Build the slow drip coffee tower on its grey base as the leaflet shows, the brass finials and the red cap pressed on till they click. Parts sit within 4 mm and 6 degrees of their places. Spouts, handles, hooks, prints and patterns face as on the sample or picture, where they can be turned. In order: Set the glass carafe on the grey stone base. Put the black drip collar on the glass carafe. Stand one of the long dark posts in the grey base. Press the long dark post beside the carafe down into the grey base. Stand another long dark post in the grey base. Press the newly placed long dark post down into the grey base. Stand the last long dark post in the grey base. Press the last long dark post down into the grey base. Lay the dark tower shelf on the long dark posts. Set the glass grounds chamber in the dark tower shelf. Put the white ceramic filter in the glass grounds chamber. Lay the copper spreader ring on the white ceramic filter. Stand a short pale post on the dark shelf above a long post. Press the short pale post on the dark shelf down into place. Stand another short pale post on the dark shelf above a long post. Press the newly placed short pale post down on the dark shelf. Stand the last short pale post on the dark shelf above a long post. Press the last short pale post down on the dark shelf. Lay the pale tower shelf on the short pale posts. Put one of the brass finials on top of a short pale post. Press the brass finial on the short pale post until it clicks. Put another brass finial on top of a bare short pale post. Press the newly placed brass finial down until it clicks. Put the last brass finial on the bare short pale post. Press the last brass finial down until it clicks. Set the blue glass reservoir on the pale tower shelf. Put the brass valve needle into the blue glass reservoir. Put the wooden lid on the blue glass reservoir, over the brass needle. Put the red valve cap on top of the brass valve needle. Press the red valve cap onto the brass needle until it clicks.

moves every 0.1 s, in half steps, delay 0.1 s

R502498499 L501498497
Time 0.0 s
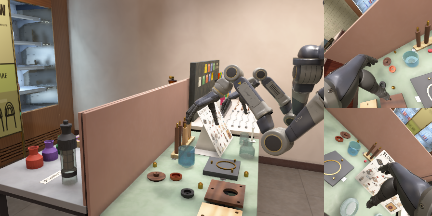C512 R600578587500600500402500520096t515488623i521606624m504606625r487607622l472604602e679582578 L545572512500600500598500480096t515512623i521394624m504394625r487393622l472396602e605577465

hold
L499496496
L496492493501502502500
R502498496 L489488491502504503500e487496487
L484484487503506505500e479496480
L480480482503506505500e475494478
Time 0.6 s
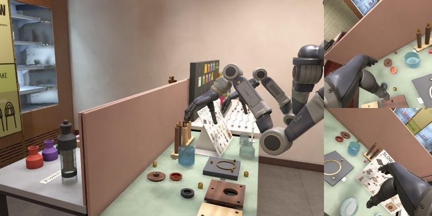C512 R600578587500600500402500520096t515488623i521606624m504606625r487607622l472604602e679582578 L542570511498600501597502477096t515512623i521394624m504394625r487393622l472396602e602576463

L477476477503508505500e473492475
L473474475504510507500e471490469
L473472470503512508500e469490461
L472470463503512508500e467488455
L472470459501512509500e467486448
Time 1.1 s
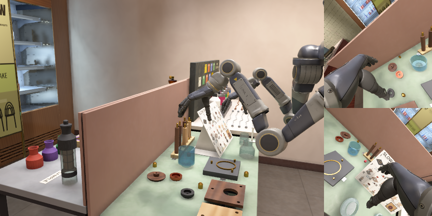C512 R600578587500600500402500520096t515488623i521606624m504606625r487607622l472604602e679582578 L533562502491600504594510467096t515512623i521394624m504394625r487393622l472396602e594574453

L471470454500514510500e467484440
L475472449500514510500e469484434
L479474444498514508500e475484428
L483480439496516508500e480482421
L487484434493516507500e486480415
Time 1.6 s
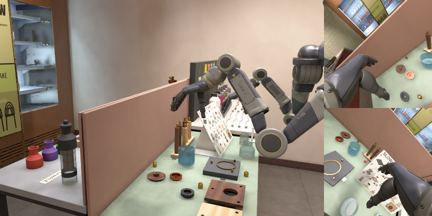C512 R600578587500600500402500520096t515488623i521606624m504606625r487607622l472604602e679582578 L527556489484599504588516454096t515512623i521394624m504394625r487393622l472396602e586569434

L492490431493516505500e492480411
L498496426492516503500e500478408
L503500423491514501500e509478407
L508504419493510500500e518478406
L512504414494506499500e526478407
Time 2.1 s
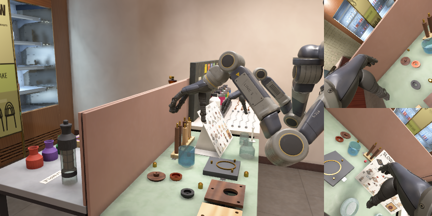C512 R600578587500600500402500520096t515488623i521606624m504606625r487607622l472604602e679582578 L526555469481598498580515442096t515512623i521394624m504394625r487393622l472396602e588563408

L517502411498504497500e535478413
L522502412498502497500e543476417
L528506416497500495500e548474421
L534508421498500494500e554478430
L537510426500500493500e558480436
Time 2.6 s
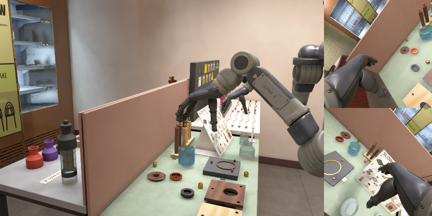C512 R600578587500600500402500520096t515488623i521606624m504606625r487607622l472604602e679582578 L532557445485599496579510440096t515512623i521394624m504394625r487393622l472396602e601557385

L539510433500500490500e558480443
L540512439500498490500e558480451
L542512447502498492500e558482458
L542512455502498492500e556484465
L540512459502498492500e552484470
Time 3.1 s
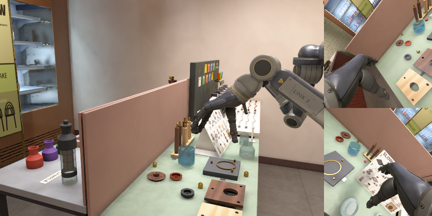C512 R600578587500600500402500520096t515488623i521606624m504606625r487607622l472604602e679582578 L544561429493600497581504441096t515512623i521394624m504394625r487393622l472396602e618552372

L537510465502498492500e548486475
L531508471503498493500e541488482
L528506476503498493500e536490485
L523504484504498495500e529492490
L517504489502498496500e522494493
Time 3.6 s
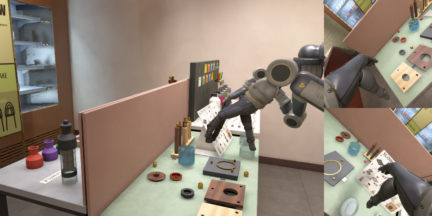C512 R600578587500600500402500520096t515488623i521606624m504606625r487607622l472604602e679582578 L552563421499600500582501443096t515512623i521394624m504394625r487393622l472396602e629549367

L512502492e511496495
hold
hold
hold
hold
hold
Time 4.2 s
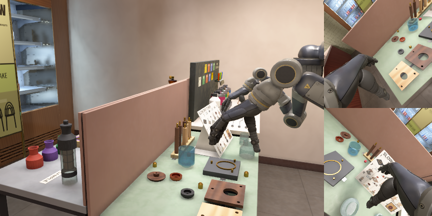C512 R600578587500600500402500520096t515488623i521606624m504606625r487607622l472604602e679582578 L553564420500600500582500443096t515512623i521394624m504394625r487393622l472396602e631549367

hold
L504498499
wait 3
R500500500
R496496501501496502500
R491492501503488501500e504482524
R487488502503482501500e509466542
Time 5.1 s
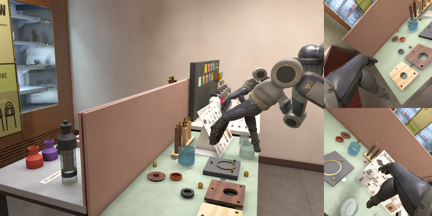C512 R599577587500600501402500518096t515488623i521606624m504606625r487607622l472604602e679581580 L554564420500600500582500443096t515512623i521394624m504394625r487393622l472396602e631549367

R482482502502478499500e509456552
R479478502500476500500e505446557
R476474500500476500500e504440560
R477472499500476500500e503432558
R478470500498478501500e504428553
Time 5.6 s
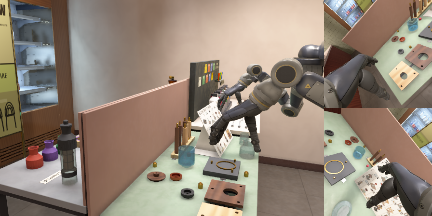C512 R592571587501600502400501493096t515488623i521606624m504606625r487607622l472604602e680565596 L554564420500600500582500443096t515512623i521394624m504394625r487393622l472396602e631549367

R483470500498482501500e503432544
R484472498498486501500e500438536
R487476499498490501500e498450526
R493482500498494501500e498466516
Re500484507
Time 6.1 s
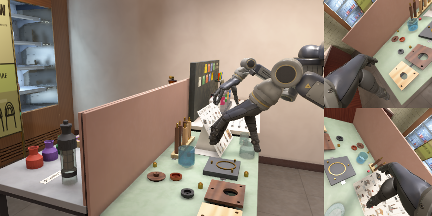C512 R588564587500600501402500481096t515488623i521606624m504606625r487607622l472604602e680549605 L554564420500600500582500443096t515512623i521394624m504394625r487393622l472396602e631549367

R502498499
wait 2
R503498501
hold
B501498498
B503488492
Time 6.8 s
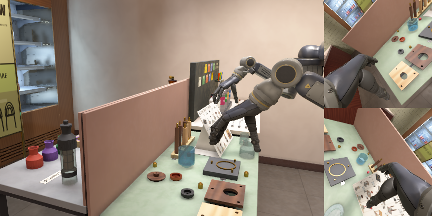C512 R588564587500600500402500481096t515488623i521606624m504606625r487607622l472604602e681549606 L554564420500600500582500443096t515512623i521394624m504394625r487393622l472396602e630549367

B506473482
B509460473
R503506518497500500500 B511451467
B511448466
B510451468
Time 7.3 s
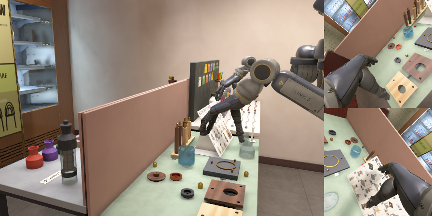C512 R598564615500600500400500490096t515488623i521606624m504606625r487607622l472604602e694549627 L548564452500600500576500436096t515512623i521394624m504394625r487393622l472396602e619548395

B508460473
B506473481
B503488491
hold
hold
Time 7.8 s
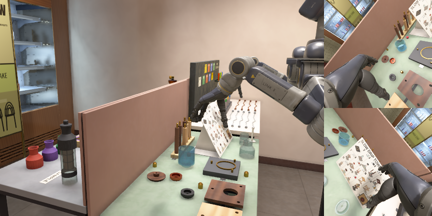C512 R608564636500600500400500497096t515488623i521606624m504606625r487607622l472604602e702548639 L547564478500600499572500430096t515512623i521394624m504394625r487393622l472396602e614549411

hold
L503498506500500500500
hold
L504498504
hold
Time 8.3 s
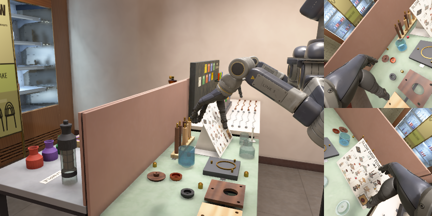C512 R608564636500600500400500497096t515488623i521606624m504606625r487607622l472604602e702548639 L547564477500600500572500430096t515512623i521394624m504394625r487393622l472396602e614549411

R502498496
hold
hold
hold
Ri501500500m501500500r500484501l500495502
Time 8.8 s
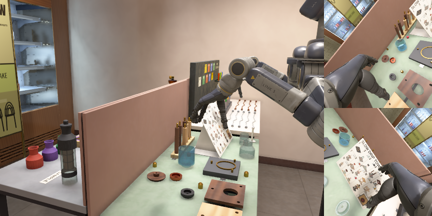C512 R608564635500600500400500497096t515488623i521606624m504606625r487607622l472604602e702549639 L547564477500600500572500430096t515512623i521394624m504394625r487393622l472396602e614549411

Ri502500500r500456492l502471507
Rm502500500r502438465l506442491
Ri502500500r503452448l507441463
Rr502478457l505467455
Rl501493468
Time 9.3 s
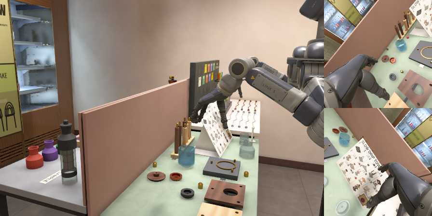C512 R608564635500600500400500497096t515488623i523605624m506606625r490540580l479540583e702549639 L547564477500600500572500430096t515512623i521394624m504394625r487393622l472396602e614549411

Rr500500495l500501489
Rt500502501i500496501m500498500r500501496l500500494
R503504492500496500500t500511501i500486501m500489500
R506512483500490500500t500511501m500488500
R511524471500484500500t500507501i500496500m500489500r500500499
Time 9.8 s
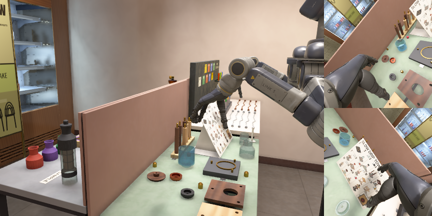C512 R608565634500600500400500495088t515494624i524596626m506600625r490541567l478539560e702550638 L547564477500600500572500430096t515512623i521394624m504394625r487393622l472396602e614549411

R514536456500478500500t500505500i500499500m500495500
R515544447500470500500t500506501i500497500m500498500
R517548440500466500500t500501500i500499500m500499500
R517550437500466500500t500505500i500498500m500496500e512532475
R518550438500466500500t500514500i499494500m500491499r500500497l501501498e512528475
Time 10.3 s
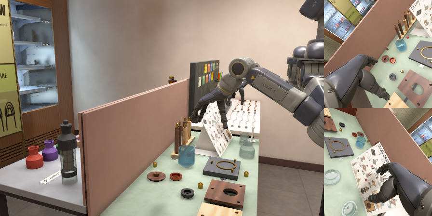C512 R612576621500600500405500469075t515502625i524592626m506592625r490540566l478539559e705559632 L547564477500600500572500430096t515512623i521394624m504394625r487393622l472396602e614549411

R518550438500466500500t500499500i499500500m500499500r501500500l501500500e511530473
R518552438499466501500t500495499i500502499m500503500r500500501e508528473
R518552438499466501500t500492499
R517552440500466500500i501502500l500500501
R517552440500466500500
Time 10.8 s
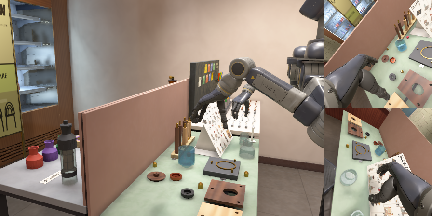C512 R616591603499600500420500440074t515502624i523591625m506591625r490540566l479539559e707567624 L547564477500600500572500430096t515512623i521394624m504394625r487393622l472396602e614549411

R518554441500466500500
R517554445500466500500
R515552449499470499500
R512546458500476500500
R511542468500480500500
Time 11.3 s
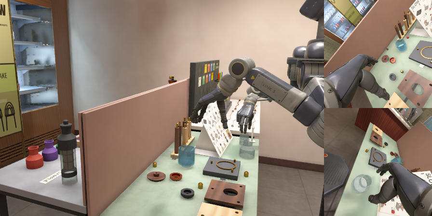C512 R620606588500600500443500418075t515502624i524592625m506591625r490540566l479539560e707570621 L547564477500600500572500430096t515512623i521394624m504394625r487393622l472396602e614549411

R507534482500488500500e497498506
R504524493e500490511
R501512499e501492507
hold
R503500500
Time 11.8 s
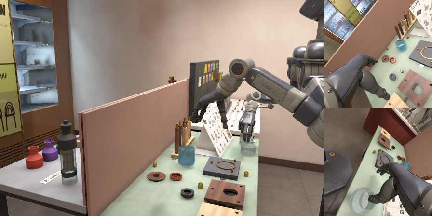C512 R621613584500600500449500414075t515502624i524592625m506591625r490540566l479539560e707569622 L547564477500600500572500430096t515512623i521394624m504394625r487393622l472396602e614549411

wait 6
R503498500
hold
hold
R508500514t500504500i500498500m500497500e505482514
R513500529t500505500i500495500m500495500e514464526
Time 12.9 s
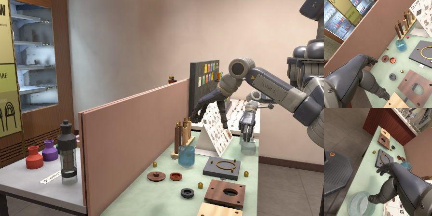C512 R621613585500600500449500414075t515502624i524592625m506591625r490540566l479539560e708568623 L547564477500600500572500430096t515512623i521394624m504394625r487393622l472396602e614549411

R518500536e519466517
R520500541i499500500m500499500e521464513
R520500544t500508500i499498500m500497500r500500499l500500499e521460516
R520500541t500501500i500498500m500499500l501500500e518468510
R515506527l501500500e511480506
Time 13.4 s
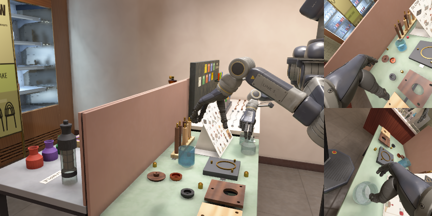C512 R626613596500600500449500414062t515510624i523588625m506586625r490540566l479539559e713558628 L547564477500600500572500430096t515512623i521394624m504394625r487393622l472396602e614549411

R508514514l500500501e503484509
R504522507500498500500e497486511
R503528503t500499500e496494507
R501526499e497504500
R501520499
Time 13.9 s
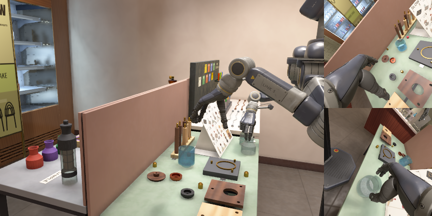C512 R628619599500600500449500414063t515508624i524586625m506586625r490540566l478539560e713555629 L547564477500600500572500430096t515512623i521394624m504394625r487393622l472396602e614549411

R501510499
R501504499
hold
hold
Rt500505500i500496500m500496500
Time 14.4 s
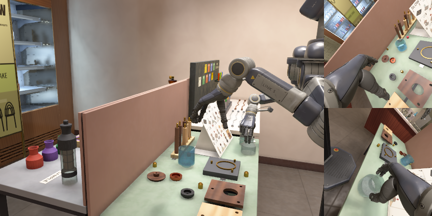C512 R628621599500600500449500414063t515508624i524586625m506586625r490540566l478539560e713556629 L547564477500600500572500430096t515512623i521394624m504394625r487393622l472396602e614549411

Rt500512500i500488500m500489500
Rt500502500i500499500m500499500
Rt500510499i500496499m500496499r500500499l500500499
Rt501521497i499491499m500491498r500500497l501500497
Rt502533492i498483497m500483496
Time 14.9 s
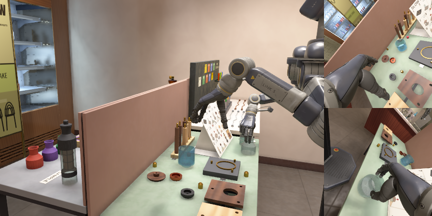C512 R628621599500600500449500414045t515519624i524579625m506579625r490540565l478539559e713556629 L547564477500600500572500430096t515512623i521394624m504394625r487393622l472396602e614549411

Rt502530492i498484498m500484496r500500497l501501497
Rt503531491i499483497m500483496r500500497l501500497
R503496500t503529492i499484497m500484496l501500498
R503488500t502526493i499486498m500485497r500500497l500500498
R501476499t502523494i498488498m500488497l500500498
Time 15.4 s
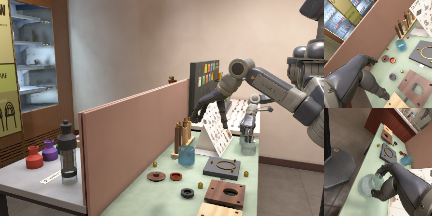C512 R628620599500600500449500414043t515519624i524577625m506577625r490540560l479539555e713556629 L547564477500600500572500430096t515512623i521394624m504394625r487393622l472396602e614549411

R500464497500502500500t502519496i498491499m500490498r500501497l500500498
R495454491t501515497i498492499m500492498l500501498
R479456473500506500500t501513497i499493499r500501498l500501498
R463464452500512500500t501512498i499494499m500493498
R449476435500516500500r500501499l500501499
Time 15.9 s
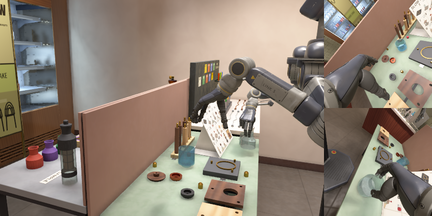C512 R623609593500600500445500417044t515518624i524577625m506577625r490541557l478540552e709555632 L547564477500600500572500430096t515512623i521394624m504394625r487393622l472396602e614549411

R442484425499518501500t501517497i499492499m500492498
R441486421499520501500t501520496i499491499m500491498r499501499l500501499
R441486421500520500500t501521496m500490498r499501499
R441488424500518500500
R441488424500520503500t501520496r500501500
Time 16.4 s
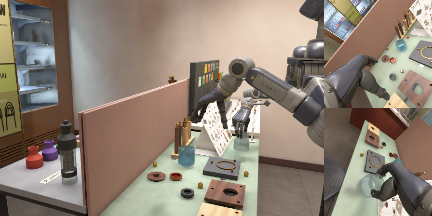C512 R606606572501600500431501427044t515519624i524577625m506578625r490542556l478542551e686566633 L547564477500600500572500430096t515512623i521394624m504394625r487393622l472396602e614549411

R442486422500520503500t501518497m500490498
R442488422500520500500t501517497i499491499m500491498
R441492424500520500500i499492499
R442494425499518501500t501516497e403522454
R449496432499516501500m500492498e415510457
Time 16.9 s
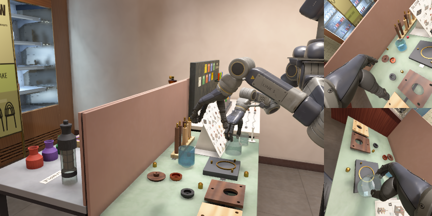C512 R589604550501600500419500441044t515518624i524577625m506577625r490543556l478542551e658576622 L547564477500600500572500430096t515512623i521394624m504394625r487393622l472396602e614549411

R456500442500514503500t501515497i499493499
R468512458500510503500
R481524474500506500500
R492524488500504500500
R499518496
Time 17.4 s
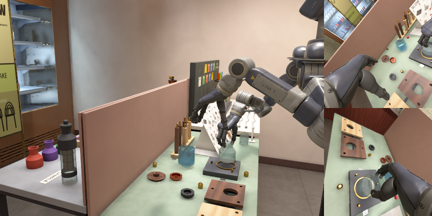C512 R580608540501600500414501449044t515518624i524577625m506577625r490543556l478542551e647578614 L547564477500600500572500430096t515512623i521394624m504394625r487393622l472396602e614549411

R503508500t501516497i499492499
hold
hold
hold
hold
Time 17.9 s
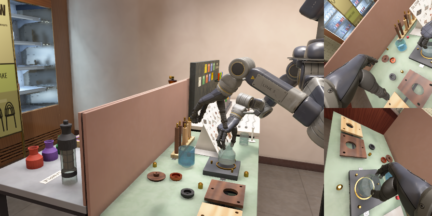C512 R580609539500600500414500449044t515518624i524577625m506577625r490543556l478542551e648578614 L547564477500600500572500430096t515512623i521394624m504394625r487393622l472396602e614549411

hold
hold
R503504503499500501500
R503510503
R503514503
R503514503
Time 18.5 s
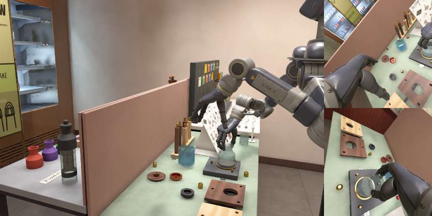C512 R580611540500600500414500449044t515518624i524577625m506577625r490543556l478542551e650579613 L547564477500600500572500430096t515512623i521394624m504394625r487393622l472396602e614549411

R501512501
R501510501
R503508500
R503506500
R503504503
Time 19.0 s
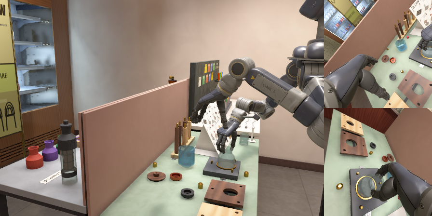C512 R580614540500600500414500449044t515518624i524577625m506577625r490543556l478542551e651580613 L547564477500600500572500430096t515512623i521394624m504394625r487393622l472396602e614549411

hold
R503500500
hold
hold
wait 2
Li501500500r500508501l500501501
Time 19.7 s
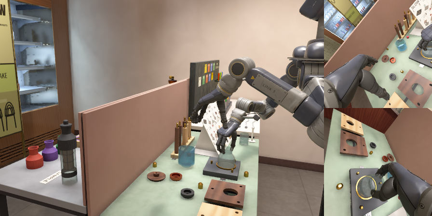C512 R580614540500600500414500449044t515518624i524577625m506577625r490543556l478542551e652580613 L547564477500600500572500430096t515512623i521394624m504394625r487393622l472396602e614549411

Li502500500m501500500r500538496l502520507
Lm502500500r502563471l505552498
Rt500516497m501492498 Li502500500r502554450l507563471
Lr502527451l505542452
Lr501505472
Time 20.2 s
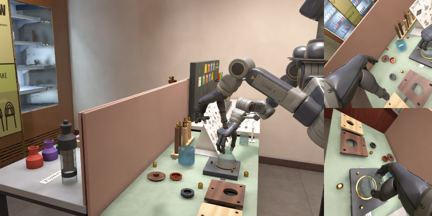C512 R580614540500600500414500449044t515518624i524577625m506578625r490543556l478542551e652580613 L547564477500600500572500430096t515512623i524395624m506394625r489460576l479462579e614549411

Ll500500482
hold
Rt500508499i499496500m500496499 L500506503t500492501i500508501m500508500r500500499l501499498
R501498501t501500500i499500500m500499500 L496522504t500488501m500512500
R501488501t500498500i500501500m500501500 L490544504t500492501i500507501
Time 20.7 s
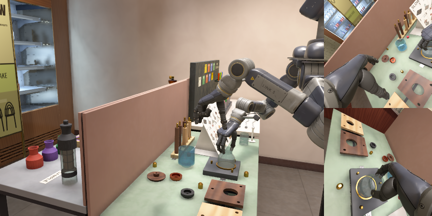C512 R580614540500600500414500449046t515518624i524578626m506578625r490543556l478542551e651580613 L546566477500600500572500430089t515505624i524401625m506401625r490460567l479461560e614550412

R503474500t500497500i500503500m500503500 L483564505t500495500i500505500
R504456504t500497500i500504500m500504500e480484511 L479582507t500496501i500503500r500500499l500500499e509540519
R505440511t500492500i500508500m500508500r500499502l500499501e477478516 L474594508t500488501i500505500m500504500r500500497l500500498e509542521
R511436531500502500500t500492500r500500504l501497503e494480522 L473600509t500499500i500501500m500501500r500500499l500501500e508544526
R520442564500504500500m500504500r500499503l501498505e523484536 L473600509t500503499r500500501l500500501e506542527
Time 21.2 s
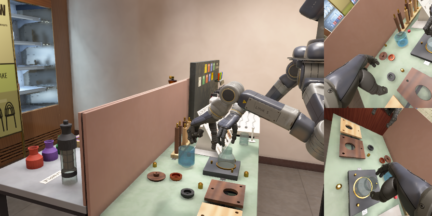C512 R581602543500600500414499450061t515510625i524586626m506586626r490542558l478540552e648576616 L539590479501600500572500430071t515494625i524408626m506408625r490460565l479461559e617562417

R526450588500506500500r500498506e547486544 L473600509t500506499i500499500l500500501e504538527
R530458595500506500500r500498505l500500502e560486542 L473598509e501536530
R529460597500506500500r500499505l500501503 L474598508e496532531
R529460597501506499500r500500502 L474596508e492528530
R529462597501506499500r500500502l500500503 L479586507e489524527
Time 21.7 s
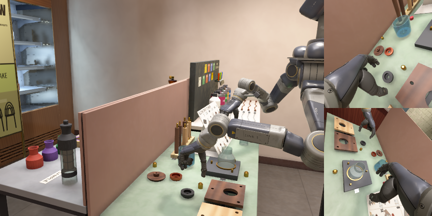C512 R589589569499600500411499455065t515507624i524587626m506587625r490540565l478540557e665572628 L531618481501600500572500430078t515500624i524407626m506407625r490460566l478461560e616571425

R529462597500508500500 L483570505e491520522
R530460598500508500500 L489552503e494514517
R529460597501506499500 L496534501e498508513
R529460597501506499500l501500501 L501518501e501506507
R529460597500506500500 Le501502501
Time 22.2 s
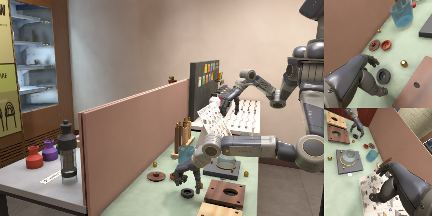C512 R596578596499600500408499461065t515507624i524587626m506587625r490540566l478539559e682567633 L528632482500600500572500430078t515500624i524407626m506407625r490460566l478461560e615574430

R529462594499506499500 L501500499
R526462591500506497500
R524466583501506499500
R521472568
R516478551500504500500
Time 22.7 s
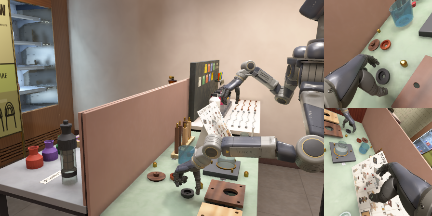C512 R603569620500600500406500465065t515507624i524587626m506587625r490540566l479539560e690561636 L528632482500600500572500430078t515500624i524407626m506407625r490460566l478461560e615574430

R511486534
R508492517
R503496506
hold
hold
